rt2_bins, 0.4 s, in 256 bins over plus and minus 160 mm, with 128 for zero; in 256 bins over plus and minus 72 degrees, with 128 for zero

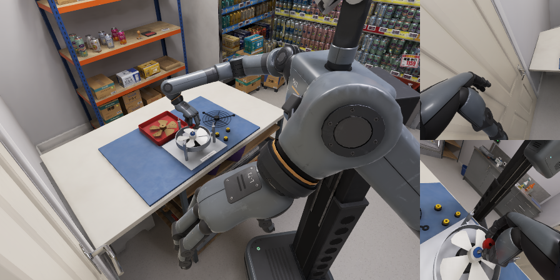R 461 -445 169, 0 0 -100, -75 66 0, 22, tips 17 28 123, 25 66 124, 6 68 124, -13 42 57. L 429 416 616, 0 0 -100, -100 0 0, 96, tips 17 13 122, 29 -106 123, 6 -107 125, -18 -107 121. Base. Camera 459 601 946, -6 -76 -65, -99 12 -5

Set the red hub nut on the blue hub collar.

0 129 126 122 128 128 128 235 128 128 128 128 128 128 128 128 128 128 128 128 128 128 128 128 128 128 0 128 128 128 128 128 128 128 128 128 128 128 128 128 128 128
